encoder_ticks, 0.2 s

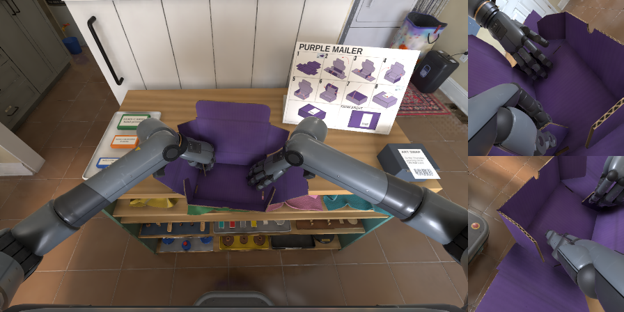R joints 28 50 -47 114 60 -76 -24, 471 -151 867, -5 -34 -94, 19 92 -35, 28, tips 58 103 74, 33 143 96, 6 154 99, -22 144 97. L joints 22 44 -38 111 60 -61 -44, 525 102 883, 26 6 -96, -8 100 4, 0, tips 17 -41 123, 24 -55 125, 6 -52 124, -13 -49 120. Torso joints 718. Base. Head 0 53. Camera 120 -1 1466, 61 0 -79, 0 -100 0
2369,2618,1510,3340,2731,1187,1776,28,58,103,74,33,143,96,6,154,99,-22,144,97,2298,2543,1613,3312,2729,1351,1542,0,17,-41,123,24,-55,125,6,-52,124,-13,-49,120,718,0,0,2048,2048,2647

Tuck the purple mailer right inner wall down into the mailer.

2392,2603,1485,3317,2725,1151,1783,14,58,103,74,33,143,97,6,146,107,-22,144,97,2303,2538,1611,3290,2739,1352,1533,0,23,-75,104,22,-33,113,6,-41,119,-13,-45,118,718,0,0,2048,2047,2647
